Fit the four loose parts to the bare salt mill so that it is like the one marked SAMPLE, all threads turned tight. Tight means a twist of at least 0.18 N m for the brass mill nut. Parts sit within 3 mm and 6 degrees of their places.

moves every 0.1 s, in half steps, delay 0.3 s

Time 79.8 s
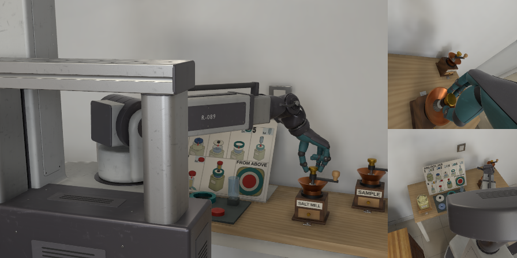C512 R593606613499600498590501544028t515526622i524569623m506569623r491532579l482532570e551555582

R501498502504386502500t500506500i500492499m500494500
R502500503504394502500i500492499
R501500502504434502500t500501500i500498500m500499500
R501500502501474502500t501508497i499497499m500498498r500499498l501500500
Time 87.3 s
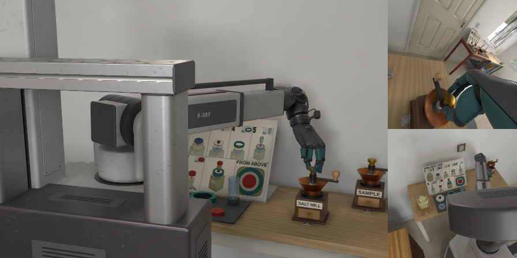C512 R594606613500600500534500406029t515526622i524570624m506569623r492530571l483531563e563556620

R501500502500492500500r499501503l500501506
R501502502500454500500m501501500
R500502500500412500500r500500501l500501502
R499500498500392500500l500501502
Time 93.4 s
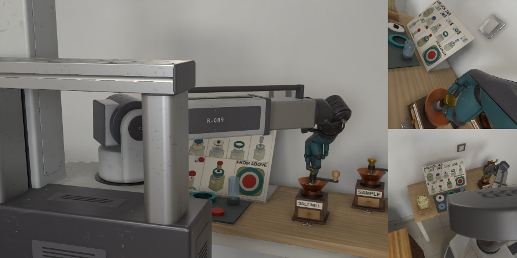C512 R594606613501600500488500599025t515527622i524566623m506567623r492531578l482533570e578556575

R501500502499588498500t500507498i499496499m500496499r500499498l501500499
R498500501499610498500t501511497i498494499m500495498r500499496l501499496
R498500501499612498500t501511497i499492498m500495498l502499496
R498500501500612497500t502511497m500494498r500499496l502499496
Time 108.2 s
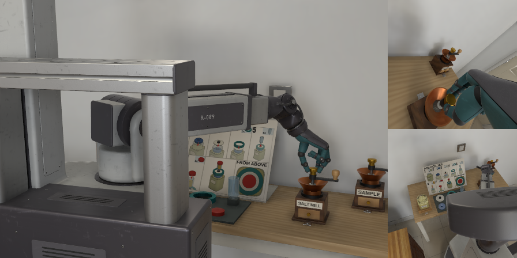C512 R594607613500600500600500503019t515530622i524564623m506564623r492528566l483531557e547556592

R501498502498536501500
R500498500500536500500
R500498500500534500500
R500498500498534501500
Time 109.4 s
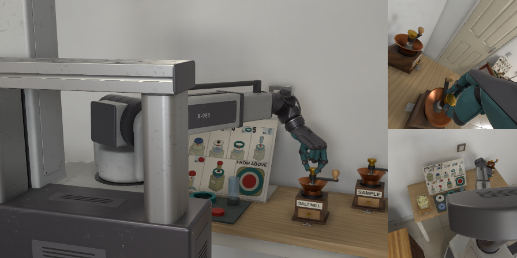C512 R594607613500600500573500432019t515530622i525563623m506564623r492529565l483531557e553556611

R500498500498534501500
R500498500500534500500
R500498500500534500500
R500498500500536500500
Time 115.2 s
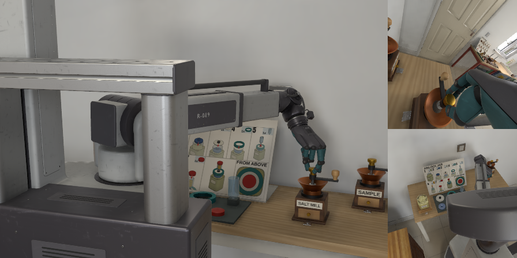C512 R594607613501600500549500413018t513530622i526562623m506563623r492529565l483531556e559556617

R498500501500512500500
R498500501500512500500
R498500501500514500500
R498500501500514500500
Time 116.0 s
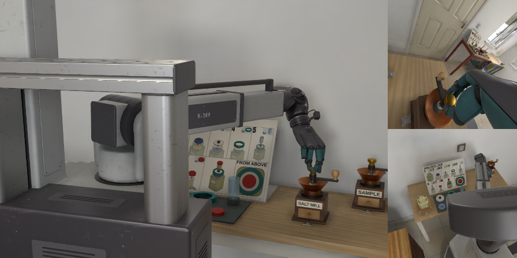C512 R594607613500600500537500407018t515530622i526562623m506564623r492529565l483531556e562556620

hold
Rt509524490i497486496m500489495
Rt503508498i499495499m500496499r500500499
Rt500499500i500501500m500501500r500499500l501500500
R500500500r499500500l500500499
Rm500501500r500500499l499500500
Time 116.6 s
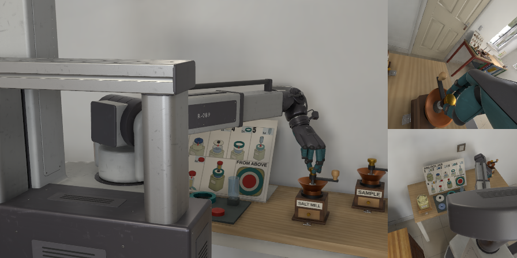C512 R594607613500600500539500408019t516530622i525563623m505564623r492529565l483531556e562556620

Rt500500499i499500500m500501500l500500501
Rt501498500i500503500m500503500l500500501
Rt500494500i500507500m500506500r500500503l501499504
Rt500491500i499511500m500509500r500501506l500500505
Rt499491500i499511500m501510500l500501509
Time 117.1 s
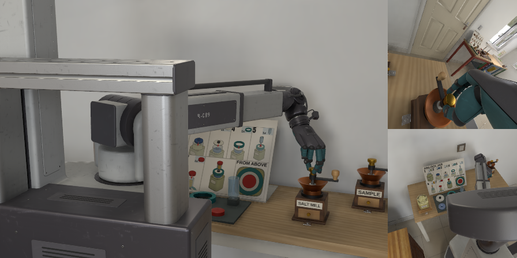C512 R594607613500600500538500407025t516527622i525566623m505567623r492528565l483531556e562556619

Rt500495500i499506500r499503506l499501506
Rt500498500m501502500r499502505l500500506
Rr499501503l500500505
Rr500501503l500501506
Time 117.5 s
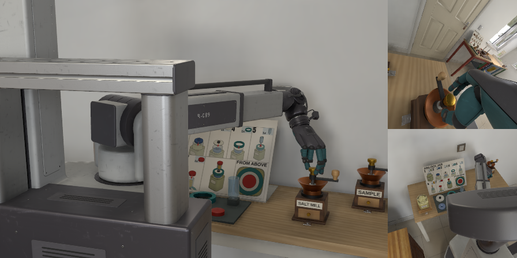C512 R594607613500600500538500407045t515518622i524578623m506578623r492530572l483531564e562556619

Rr500500502l500502504
Rr500500502l500501502
R501496502l500501501
R501480502l500500501
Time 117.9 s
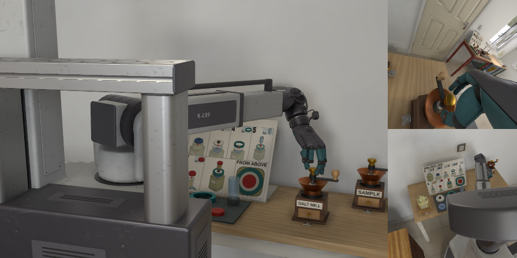C512 R594607613500600500538500407046t515517622i524578623m507577623r491532577l482532569e562556619

R498462501
R492442496
R483428490
R468430479
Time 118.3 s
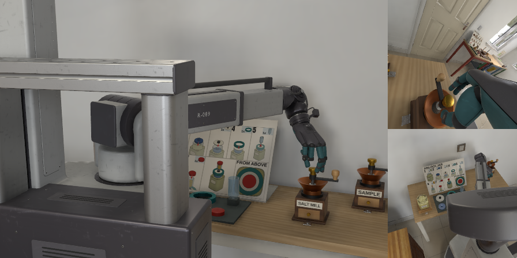C512 R594603613500600500538500407046t515517622i524578623m507577623r491531578l482532570e562553619

R459440473
R460456475
R470472482
R484486492
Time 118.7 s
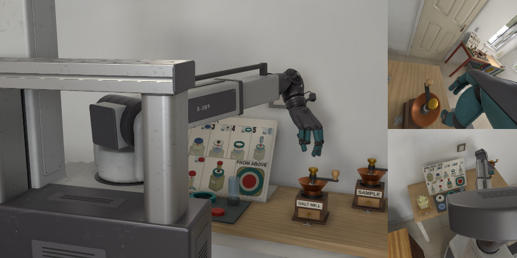C512 R587588609501600500538500407046t515517622i524578623m507577623r491531578l482532570e556541615

hold
R501500502
hold
hold
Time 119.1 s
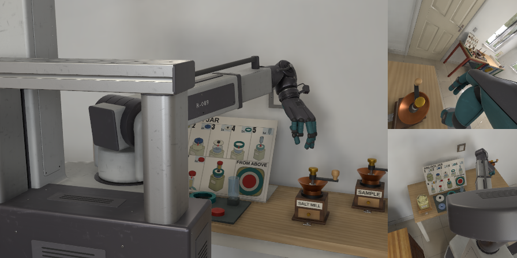C512 R583584606501600500538500407046t515517622i524578623m507577623r491531578l482532570e552537612

hold
hold
hold
hold
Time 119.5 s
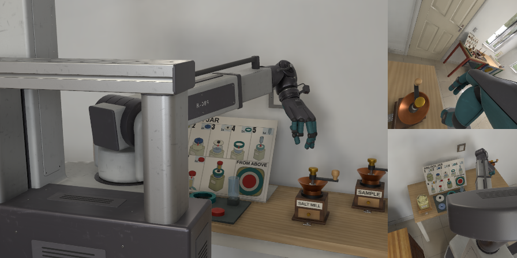C512 R583584606500600500538500407046t515517622i524578623m507577623r491531578l482532570e552537612

hold
hold
hold
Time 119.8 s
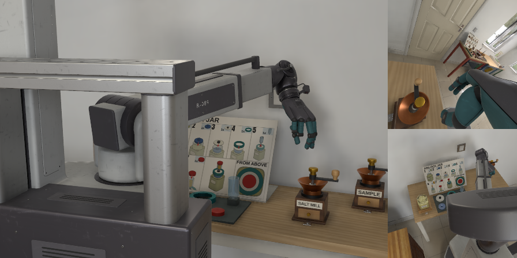C512 R583584606500600500538500407046t515517622i524578623m507577623r491531578l482532570e552537612

hold
hold
hold
hold
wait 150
done
